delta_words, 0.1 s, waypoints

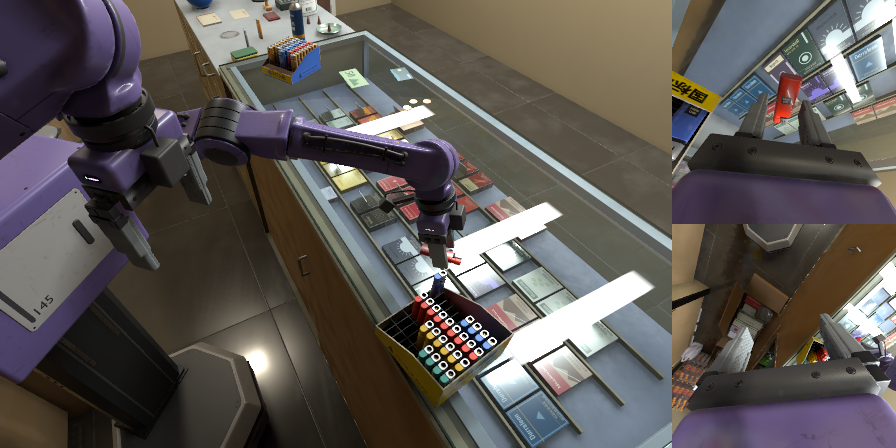R -203 309 294, 0 100 0, 33 0 94, 94. L 180 595 463, 23 97 -11, 42 0 91, 44. Camera 610, -4 74 68, 100 5 0

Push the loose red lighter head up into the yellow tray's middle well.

R right 0 L right 0 tipaway 0 close 44
